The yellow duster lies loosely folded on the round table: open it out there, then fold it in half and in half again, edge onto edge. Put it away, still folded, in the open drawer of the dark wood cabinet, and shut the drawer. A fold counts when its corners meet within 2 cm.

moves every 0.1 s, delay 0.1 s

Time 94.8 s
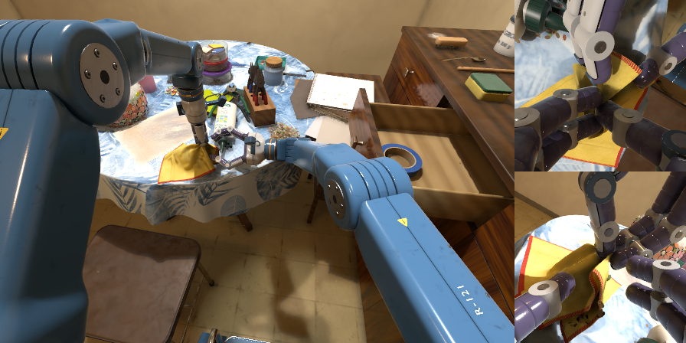C548 R470619382402511518509445583039t500472646i512527646m488527646e538569300 L460614383499600501530501404000t500505643i512494645m488494645e450526303 E509547

hold
hold
hold
hold
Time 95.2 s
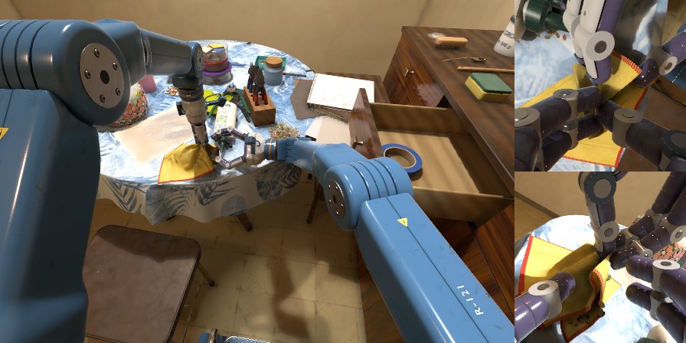C548 R470619382402511518509445583039t500472646i512527646m488527646e538569300 L460614383499600501530501404000t500505643i512494645m488494645e450526303 E509547

hold
hold
hold
hold
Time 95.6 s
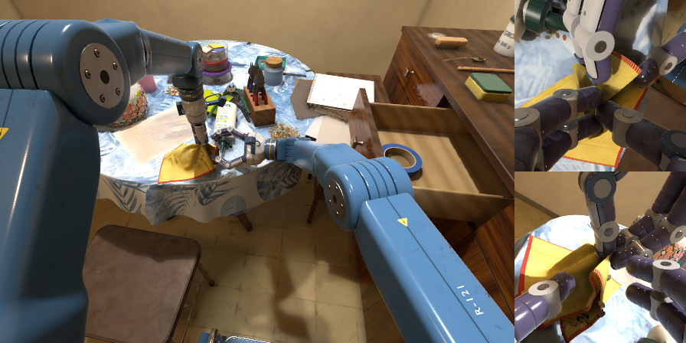C548 R470619382402511518509445583039t500472646i512527646m488527646e538569300 L460614383499600501530501404000t500505643i512494645m488494645e450526303 E509547

hold
hold
hold
hold
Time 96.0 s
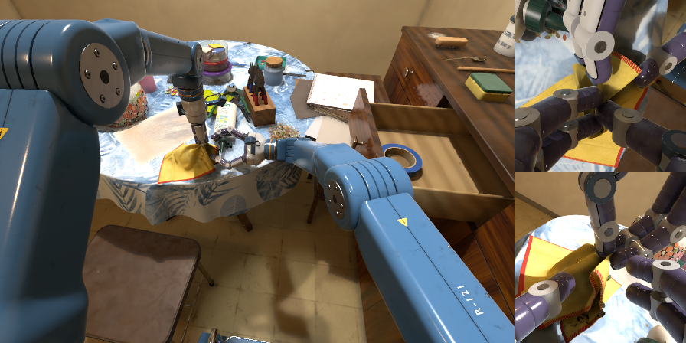C548 R470619382402511518509445583039t500472646i512527646m488527646e538569300 L460614383499600501530501404000t500505643i512494645m488494645e450526303 E509547

hold
hold
hold
hold
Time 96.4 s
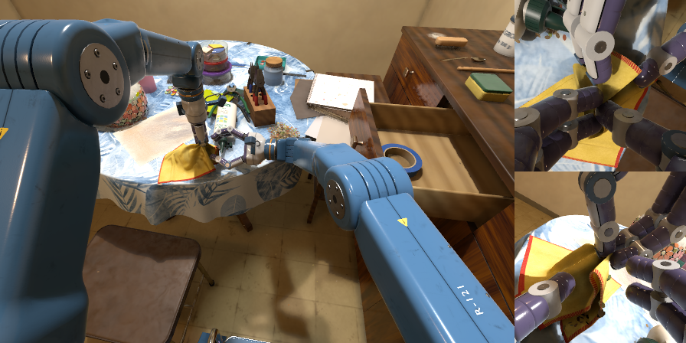C548 R470619382402511518509445583039t500472646i512527646m488527646e538569300 L460614383499600501530501404000t500505643i512494645m488494645e450526303 E509547

hold
hold
hold
hold
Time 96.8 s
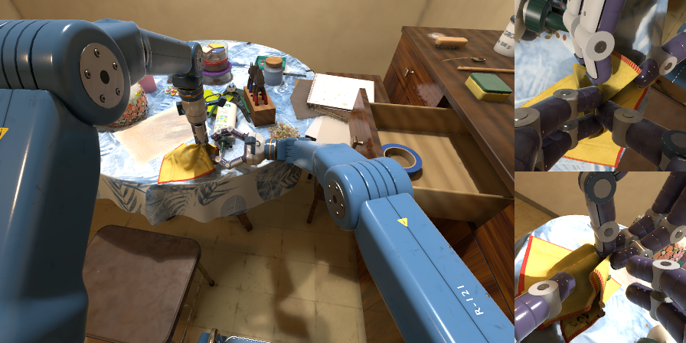C548 R470619382402511518509445583039t500472646i512527646m488527646e538569300 L460614383499600501530501404000t500505643i512494645m488494645e450526303 E509547

hold
hold
hold
hold
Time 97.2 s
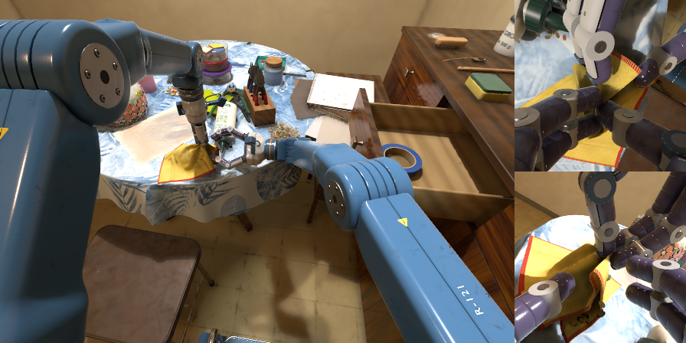C548 R470619382402511518509445583039t500472646i512527646m488527646e538569300 L460614383499600501530501404000t500505643i512494645m488494645e450526303 E509547

hold
hold
hold
hold
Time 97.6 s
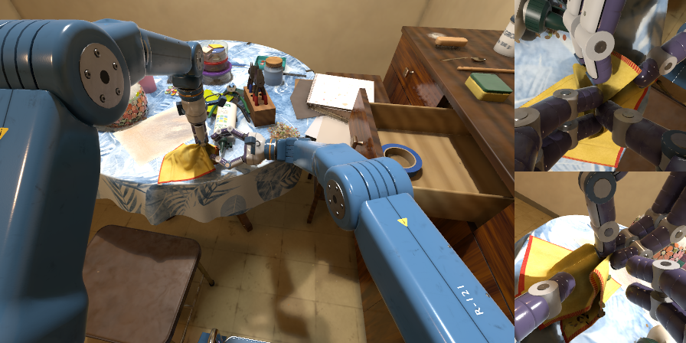C548 R470619382402511518509445583039t500472646i512527646m488527646e538569300 L460614383499600501530501404000t500505643i512494645m488494645e450526303 E509547

hold
hold
hold
hold
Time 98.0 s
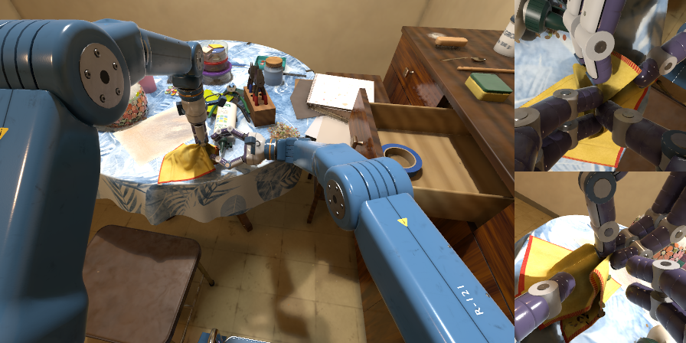C548 R470619382402511518509445583039t500472646i512527646m488527646e538569300 L460614383499600501530501404000t500505643i512494645m488494645e450526303 E509547

hold
hold
hold
hold
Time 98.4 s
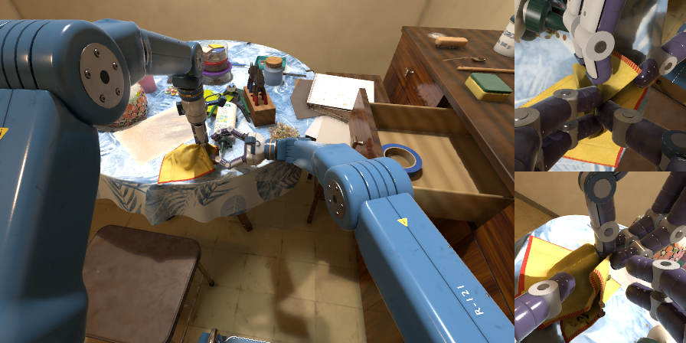C548 R470619382402511518509445583039t500472646i512527646m488527646e538569300 L460614383499600501530501404000t500505643i512494645m488494645e450526303 E509547

hold
hold
hold
hold
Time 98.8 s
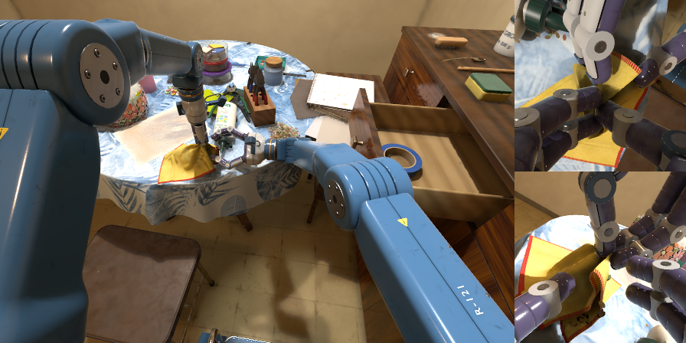C548 R470619382402511518509445583039t500472646i512527646m488527646e538569300 L460614383499600501530501404000t500505643i512494645m488494645e450526303 E509547

hold
hold
hold
hold
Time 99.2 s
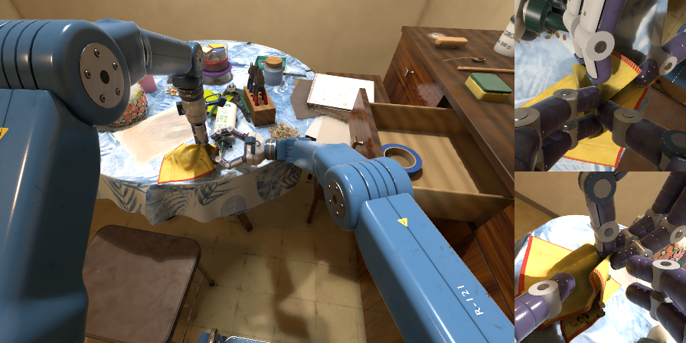C548 R470619382402511518509445583039t500472646i512527646m488527646e538569300 L460614383499600501530501404000t500505643i512494645m488494645e450526303 E509547

hold
hold
hold
hold
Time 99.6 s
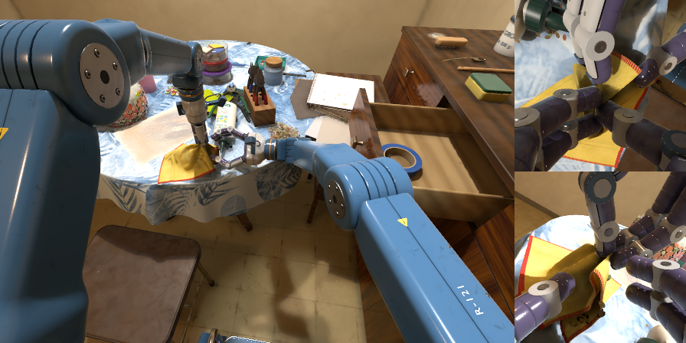C548 R470619382402511518509445583039t500472646i512527646m488527646e538569300 L460614383499600501530501404000t500505643i512494645m488494645e450526303 E509547

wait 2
Rt500503499i500498500m500498500
Rt500506499i500495500m500495500
Rt500506500
Ri500495500m500495500
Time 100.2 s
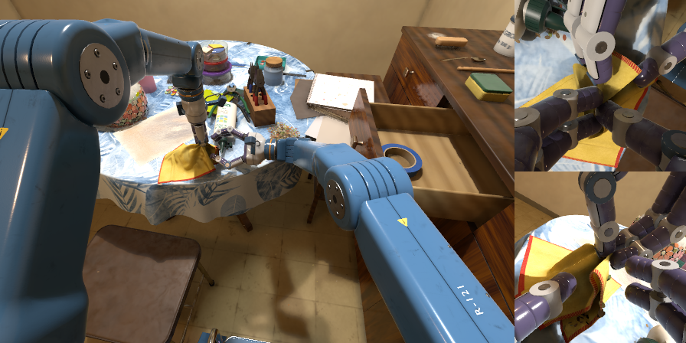C548 R470619382402511518509445583033t500475645i512525646m488525646e538569300 L460614383499600501530501404000t500505643i512494645m488494645e450526303 E509547

Rt500504500i500495500m500495500
Rt500505500i500495500m500495500
Rt500505500i500495500m500495500
Rt500505500i500495500m500495500
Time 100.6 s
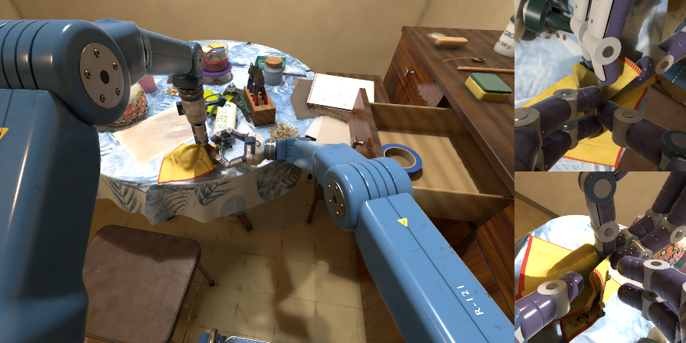C548 R470619382402511518509445583022t500481645i512519646m488519646e538569300 L460614383499600501530501404000t500505643i512494645m488494645e450526303 E509547

Rt500505500i500495500m500495500
Rt500505500i500495500m500495500
Rt500505500i500495500m500495500
Rt500505500i500495500m500495500
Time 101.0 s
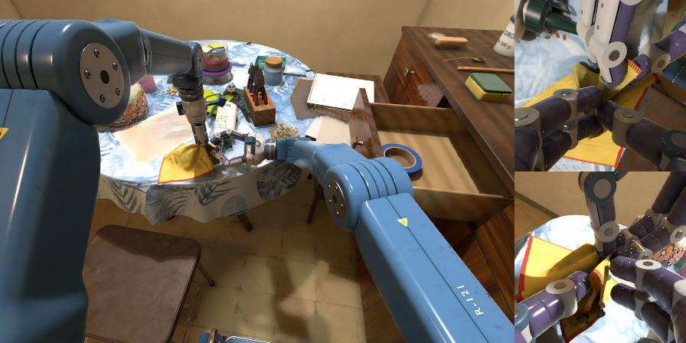C548 R470619382402511518509445583010t500486646i512514647m488514646e538569300 L460614383499600501530501404000t500505643i512494645m488494645e450526303 E509547

Rt500505500i500495500m500495500
Rt500505500i500495500m500495500
Rt500505500i500495500m500495500
Rt500505500i500495500m500495500
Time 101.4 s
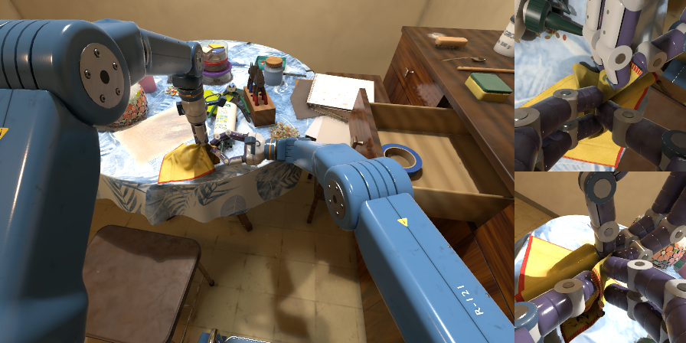C548 R470619382402511518509445583000t500492646i512509647m488509647e538569300 L460614383499600501530501404000t500505643i512494645m488494645e450526303 E509547

Rt500505500i500495500m500495500
Rt500506500i500494500m500494500
Rt500502499i500493499m500493499
Rt500508496i500493497m500493497
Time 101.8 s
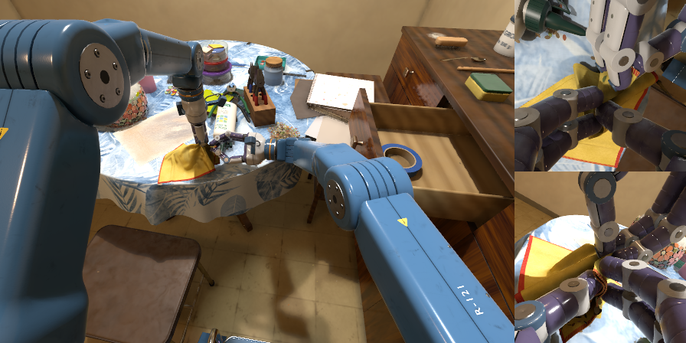C548 R470619382402511518509445583000t500493647i512507648m488507648e538569300 L460614383499600501530501404000t500505643i512494645m488494645e450526303 E509547

Rt500515492i500488494m500488494
Rt500521489i500485492m500485492
hold
Rt500520490
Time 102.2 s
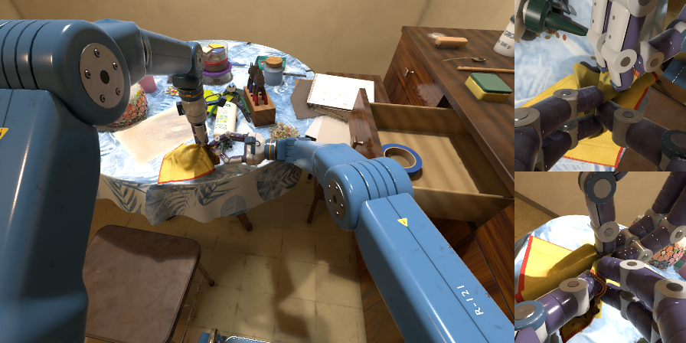C548 R470619382402511518509445583000t500494647i512505648m488506648e538569300 L460614383499600501530501404000t500505643i512494645m488494645e450526303 E509547

hold
hold
hold
hold
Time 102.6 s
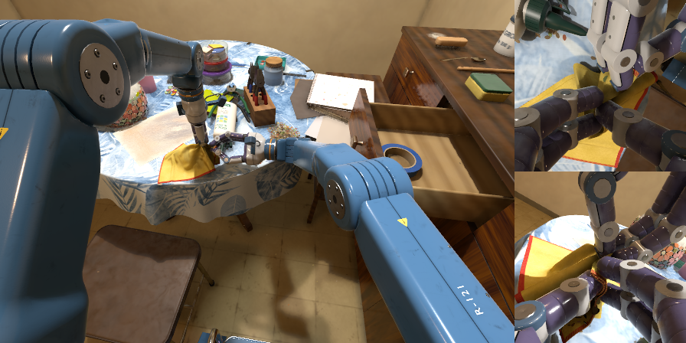C548 R470619382402511518509445583000t500494647i512505648m488506648e538569300 L460614383499600501530501404000t500505643i512494645m488494645e450526303 E509547

hold
hold
hold
hold
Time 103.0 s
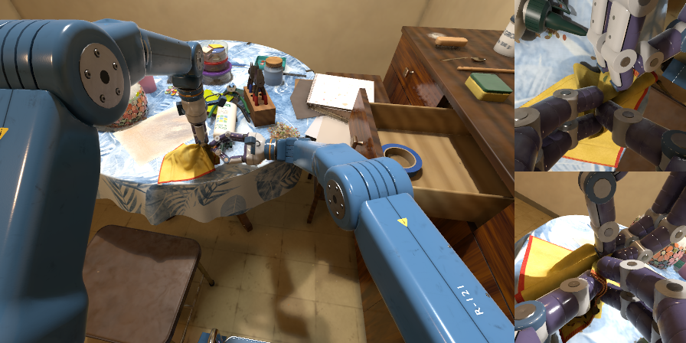C548 R470619382402511518509445583000t500494647i512505648m488506648e538569300 L460614383499600501530501404000t500505643i512494645m488494645e450526303 E509547

hold
hold
hold
hold
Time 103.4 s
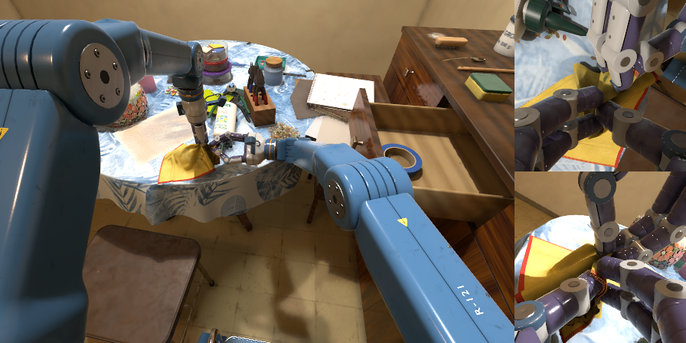C548 R470619382402511518509445583000t500494647i512505648m488506648e538569300 L460614383499600501530501404000t500505643i512494645m488494645e450526303 E509547

hold
hold
hold
hold
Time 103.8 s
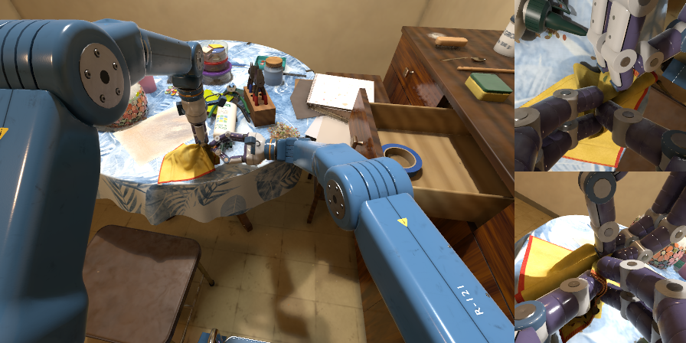C548 R470619382402511518509445583000t500494647i512505648m488506648e538569300 L460614383499600501530501404000t500505643i512494645m488494645e450526303 E509547

hold
hold
hold
hold
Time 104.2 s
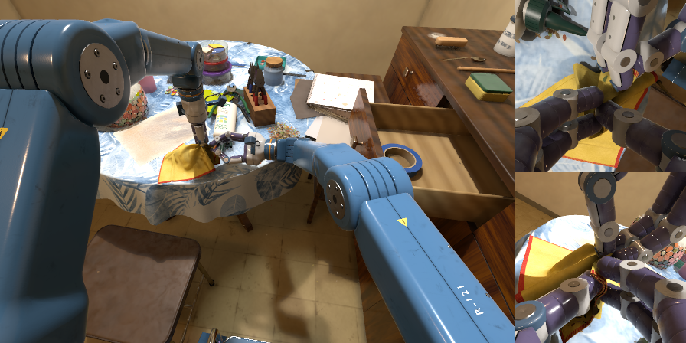C548 R470619382402511518509445583000t500494647i512505648m488506648e538569300 L460614383499600501530501404000t500505643i512494645m488494645e450526303 E509547

hold
hold
hold
hold
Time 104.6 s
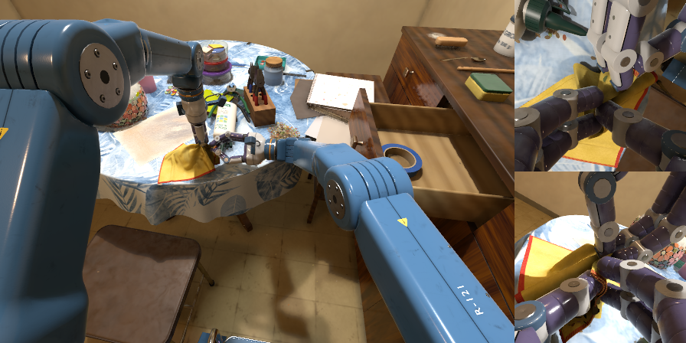C548 R470619382402511518509445583000t500494647i512505648m488506648e538569300 L460614383499600501530501404000t500505643i512494645m488494645e450526303 E509547

Lt500496498i500504498m500504498
Lt500505501i500496500m500496500
Lt500509502i500492501m500492501
Lt500510503i500492502m500492502
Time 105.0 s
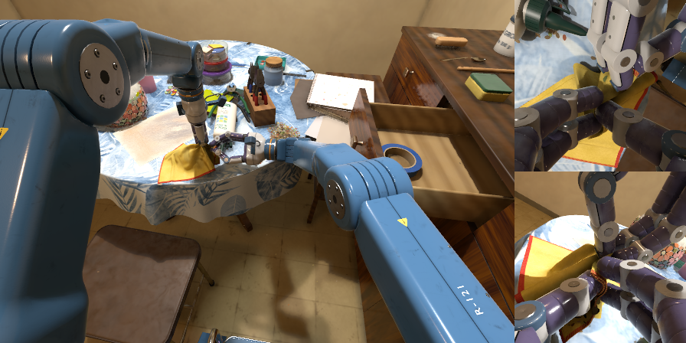C548 R470619382402511518509445583000t500494647i512505648m488506648e538569300 L460614383499600501530501404000t500507643i512493645m488493645e450526303 E509547

hold
Lt500506501i500495501m500495501
Lt500503500
hold
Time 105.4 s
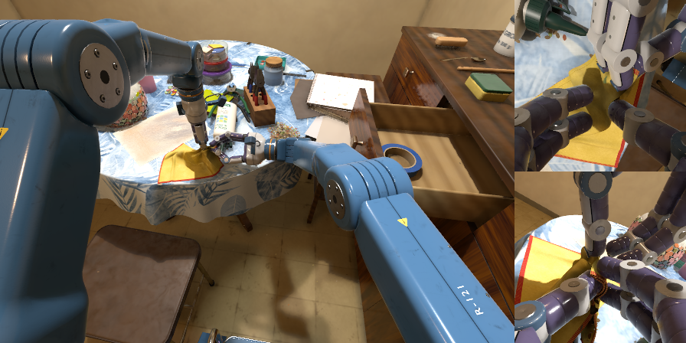C548 R470619382402511518509445583000t500494647i512505648m488506648e538569300 L460614383499600501530501404013t500516646i512486647m488486647e450526303 E509547

hold
Lt500503500i500497500m500497500
hold
hold
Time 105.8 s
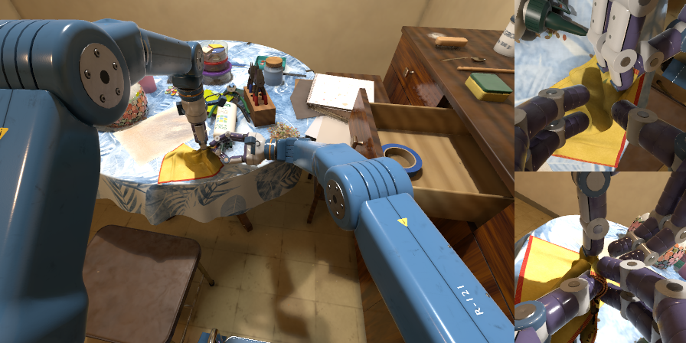C548 R470619382402511518509445583000t500494647i512505648m488506648e538569300 L460614383499600501530501404018t500518645i512483647m488483647e450526303 E509547

hold
hold
hold
L497497498
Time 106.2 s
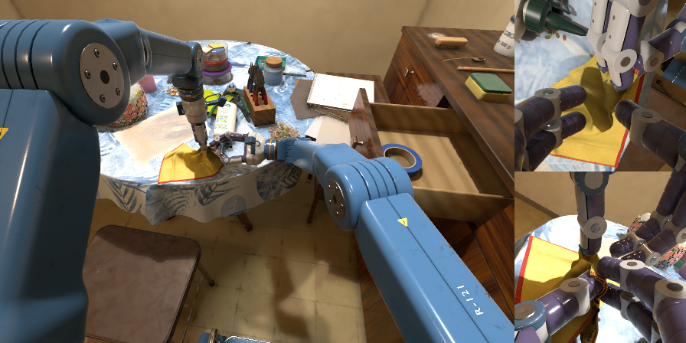C548 R470619382402511518509445583000t500494647i512505648m488506648e538569300 L460614383499600501530501404021t500520645i512481647m488482647e450526303 E509547

L489490499
L478486500500501500500
L467492502500506500500
L460504503500511500500t500501500i500499500m500499500
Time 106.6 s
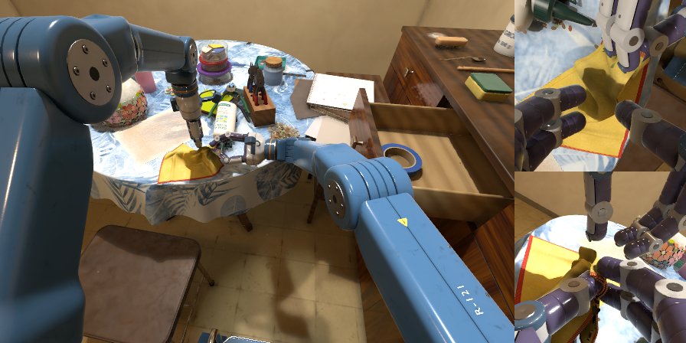C548 R470618382402510518509445583000t500494647i512505648m488506648e538569300 L454610384500600501528501404021t500520645i512481647m488481647e444526303 E509547

L456513503500514500500
L454516503500514501500
L454517503500514501500m500499500
L459515502500513501500
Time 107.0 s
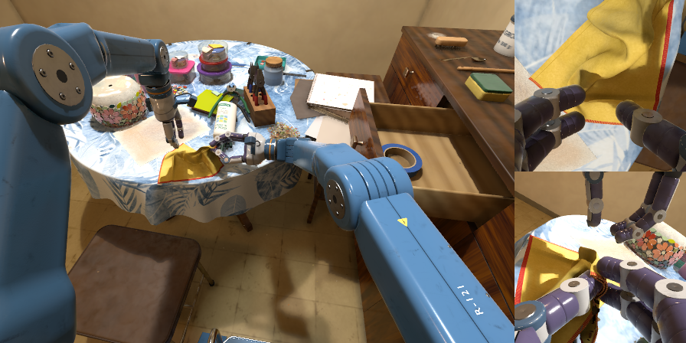C548 R470619382402511518509445583000t500494647i512505648m488506648e538569300 L436616387500600500508500400023t500521645i512481647m488481647e433531306 E509547

L477508500500508501500
L493501498
hold
hold
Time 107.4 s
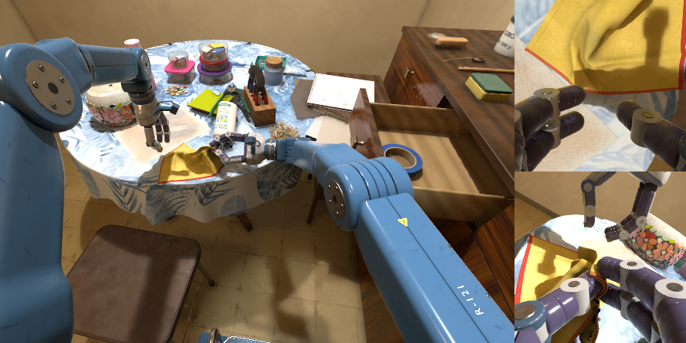C548 R470619382402511518509445583000t500494647i512505648m488506648e538569299 L428619388500600500498500400023t500521645i512481647m488480647e430534307 E509547

hold
hold
hold
hold
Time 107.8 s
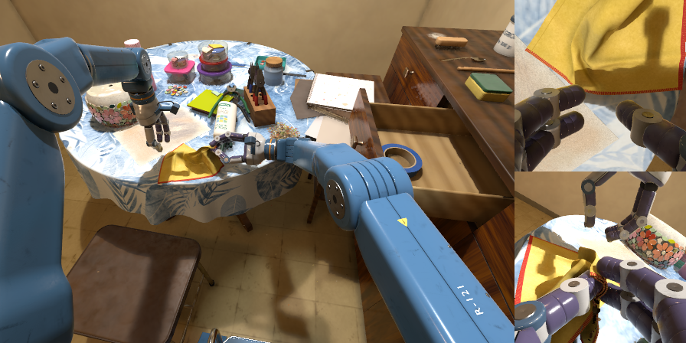C548 R470619382402511518509445583000t500494647i512505648m488506648e538569299 L428619388500600500498500400023t500521645i512481647m488480647e430534307 E509547

L499499496
hold
hold
hold
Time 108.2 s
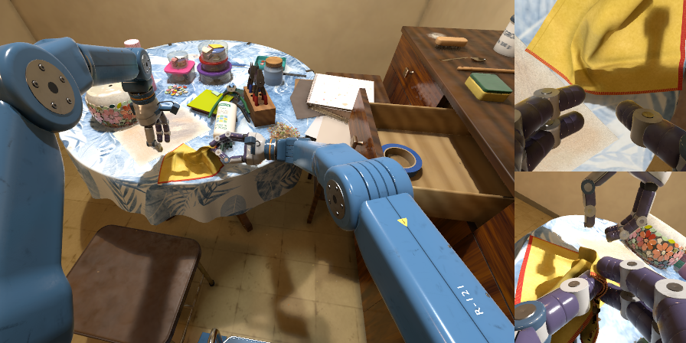C548 R470619382402511518509445583000t500494647i512505648m488506648e538569300 L428619388500600500498500400023t500521645i512481647m488480647e430534307 E509547

hold
hold
hold
hold
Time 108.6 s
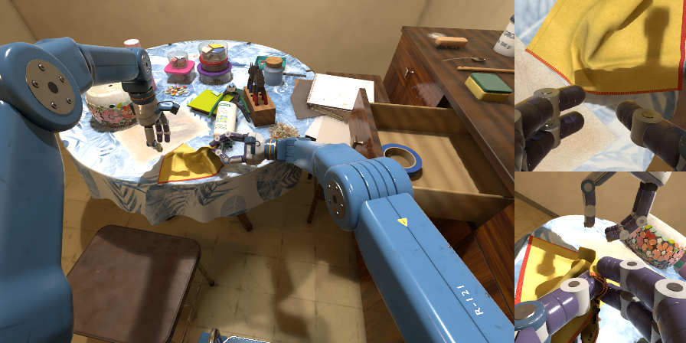C548 R470619382402511518509445583000t500494647i512505648m488506648e538569300 L428619388500600500498500400023t500521645i512481647m488480647e430534307 E509547

hold
hold
hold
hold
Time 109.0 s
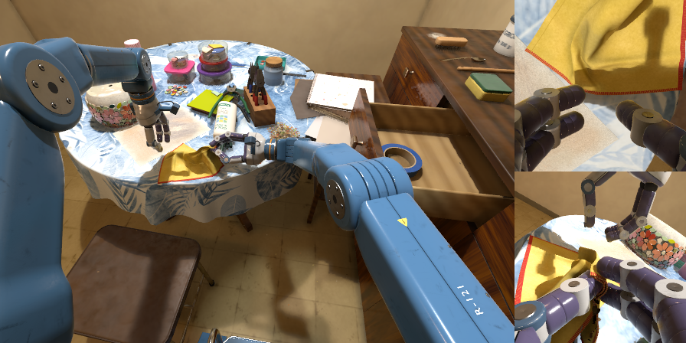C548 R470619382402511518509445583000t500494647i512505648m488506648e538569300 L428619388500600500498500400023t500521645i512481647m488480647e430534307 E509547

hold
hold
hold
hold
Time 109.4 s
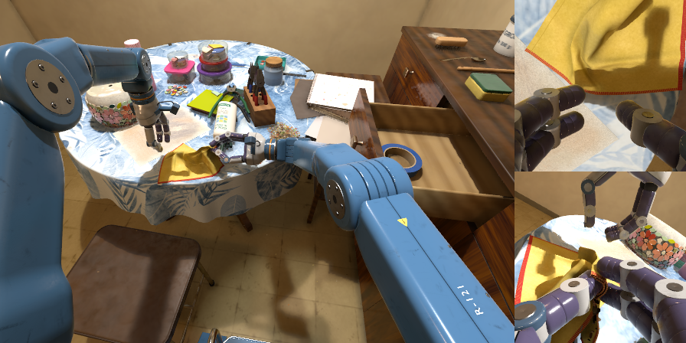C548 R470619382402511518509445583000t500494647i512505648m488506648e538569300 L428619388500600500498500400023t500521645i512481647m488480647e430534307 E509547

hold
hold
hold
hold
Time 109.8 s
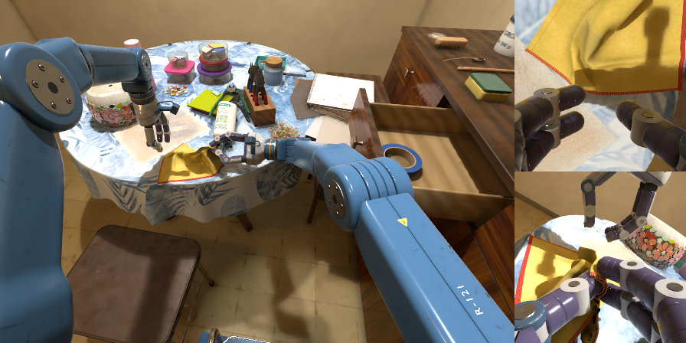C548 R470619382402511518509445583000t500494647i512505648m488506648e538569300 L428619388500600500498500400023t500521645i512481647m488480647e430534307 E509547

hold
hold
hold
hold
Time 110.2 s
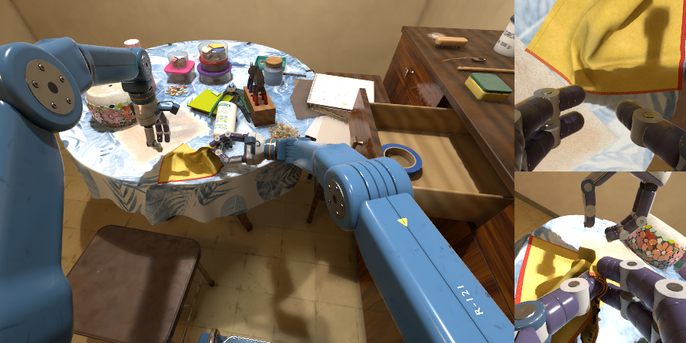C548 R470619382402511518509445583000t500494647i512505648m488506648e538569300 L428619388500600500498500400023t500521645i512481647m488480647e430534307 E509547

hold
hold
hold
hold
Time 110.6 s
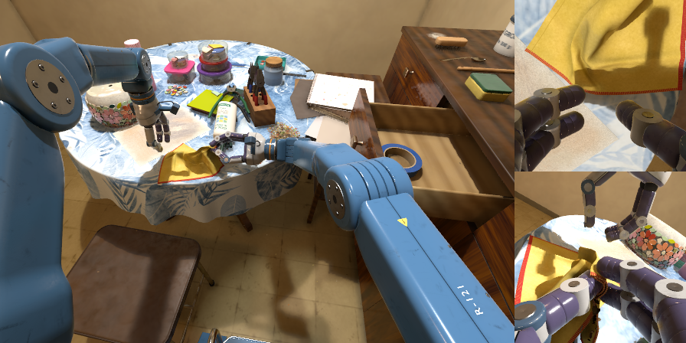C548 R470619382402511518509445583000t500494647i512505648m488506648e538569300 L428619388500600500498500400023t500521645i512481647m488480647e430534307 E509547

hold
hold
L501515497501501500500
L502530497502503500500
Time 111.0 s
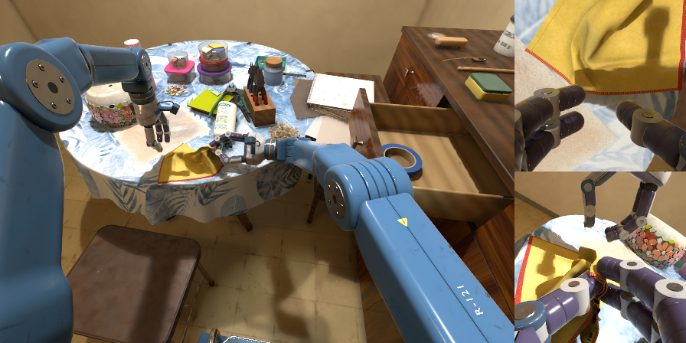C548 R470619382402511518509445583000t500494647i512505648m488506648e538569300 L428620388500600500498500400023t500521645i512480647m488480647e430535307 E509547

L502535497502504500500
L501529498502503500500
L501519497
L500511496
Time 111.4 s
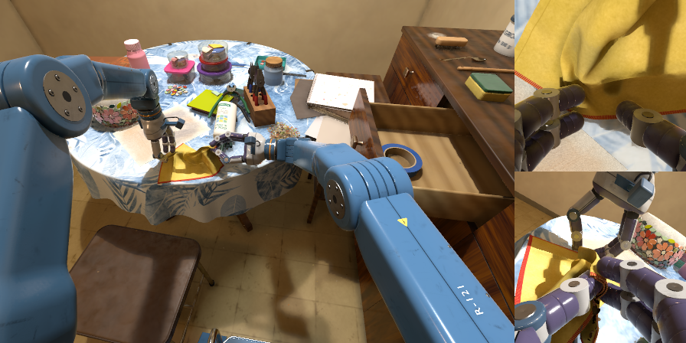C548 R470619382402511518509445583000t500494647i512505648m488506648e538569299 L429633388500600502493502400023t500521645i512480647m488480647e431539310 E509547

L499504497
hold
Lt500501501
Li500499500
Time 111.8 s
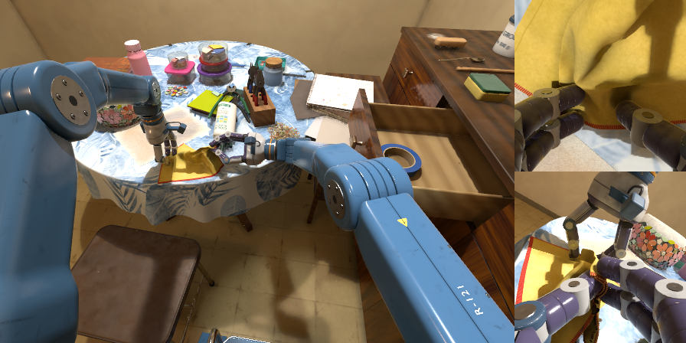C548 R470618382402510518509445583000t500494647i512505648m488506648e538569300 L429634389500600503493503400023t500520645i512481647m488480647e431540310 E509547

Lt500501501
hold
hold
Lt500502501
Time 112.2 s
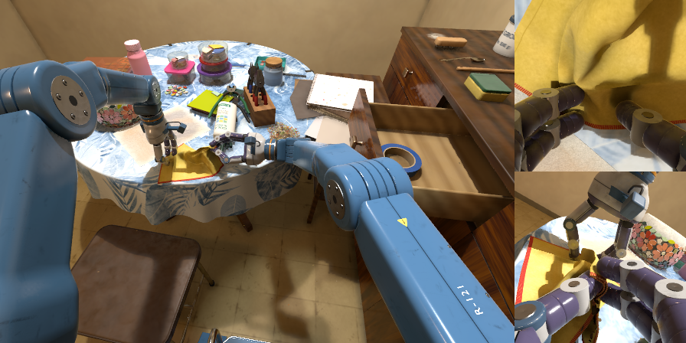C548 R470618382402510518509445583000t500494647i512505648m488506648e538569300 L429634389500600503493503400023t500520645i512480647m488480647e431540310 E509547

Lm500500499
hold
hold
hold
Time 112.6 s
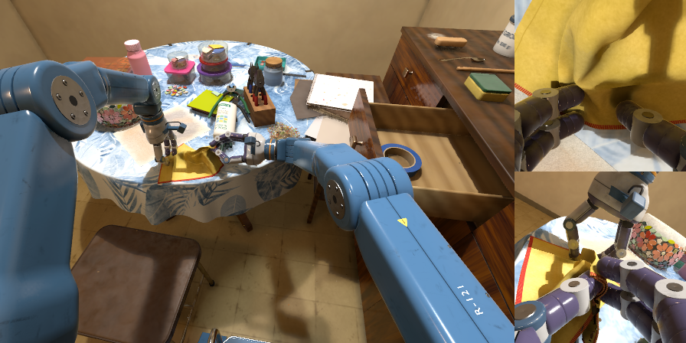C548 R470618382402510518509445583000t500494647i512505648m488506648e538569300 L429634389500600503493502400023t500521645i512480647m488480646e431540310 E509547

Lt500501501i500502500m500500501
Lt500498500i500503499m500501500
Lt500492498i500507498m500505499
L499504497501500500500t500486495i500511496m500510497
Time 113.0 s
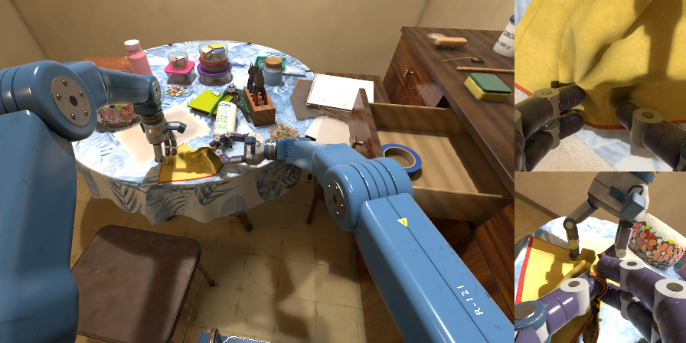C548 R470618382402510518509445583000t500494647i512505648m488506648e538569300 L429634389500600502493502400022t500520645i512482646m488481646e431540310 E509547

Lt500486495i500511497m500510497
Lt500490496m500509497
Lt500494499i500506499m500506499
Lt500496499i500504499
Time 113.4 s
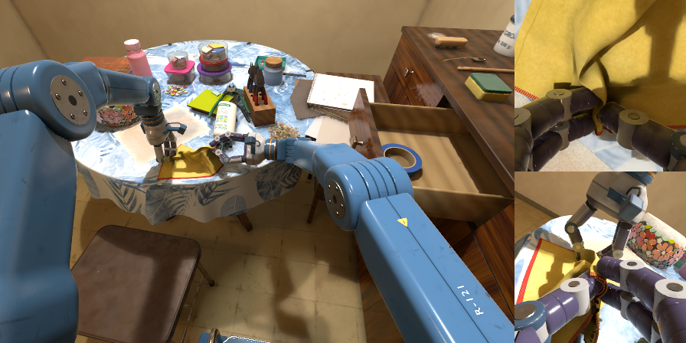C548 R470618382402511518509445583000t500494647i512505648m488506648e538569300 L429635389500600503493503400000t500506640i512492643m488491643e431539310 E509547

Li500505499m500504499
Lt500495499m500505499
Li500506499
hold
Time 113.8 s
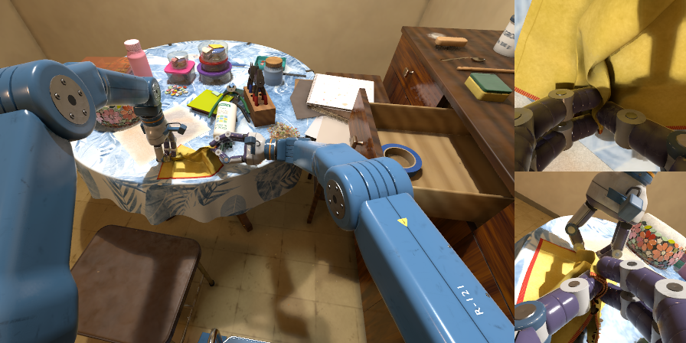C548 R470618382402511518509445583000t500494647i512505648m488506648e538569300 L429635389500600504493504400000t500506641i512492644m488492643e431539310 E509547

Lt500494497i500507498m500505498
Lt500493497m500506498
hold
hold
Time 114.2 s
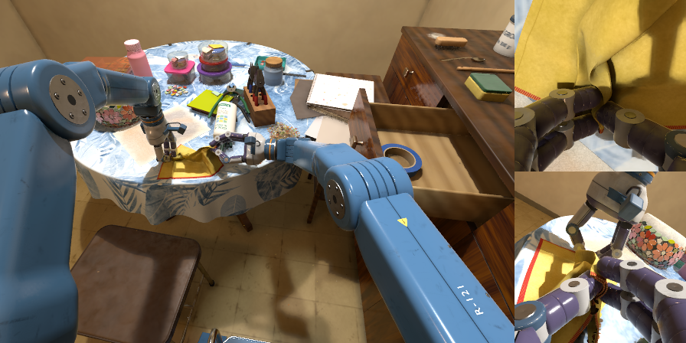C548 R470618382402511518509445583000t500494647i512505648m488506648e538569300 L429635389500600504493504400000t500506642i512493644m488492644e431539310 E509547

hold
hold
hold
hold
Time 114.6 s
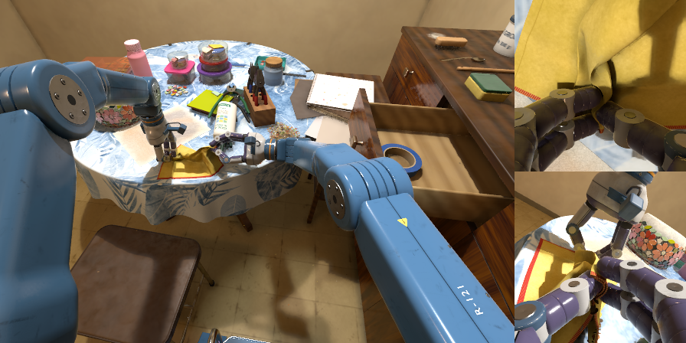C548 R470618382402511518509445583000t500494647i512505648m488506648e538569300 L429635389500600504493504400000t500506642i512493644m488492644e431539310 E509547

hold
hold
hold
hold
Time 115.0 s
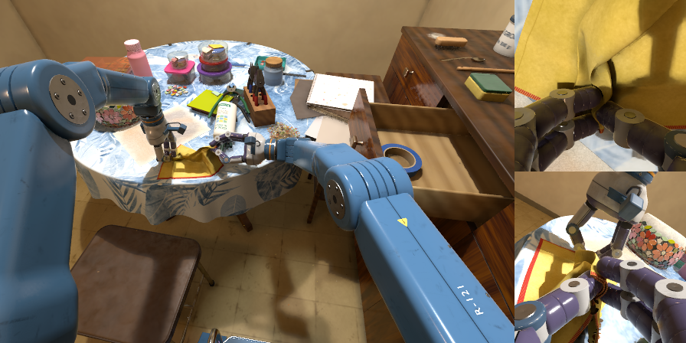C548 R470618382402511518509445583000t500494647i512505648m488506648e538569300 L429635389500600504493504400000t500506642i512493644m488492644e431539310 E509547

hold
hold
hold
hold
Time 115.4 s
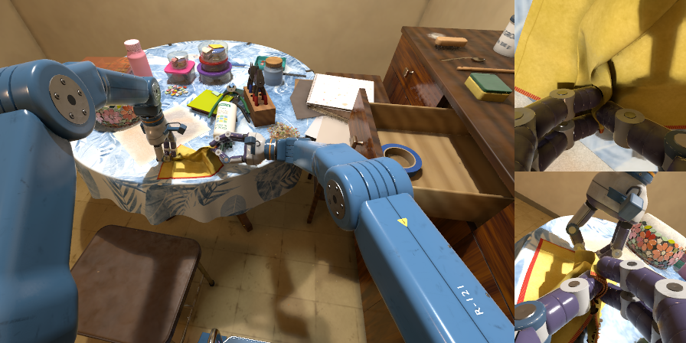C548 R470618382402511518509445583000t500494647i512505648m488506648e538569300 L429635389500600504493504400000t500506642i512493644m488492644e431539310 E509547

hold
hold
hold
hold
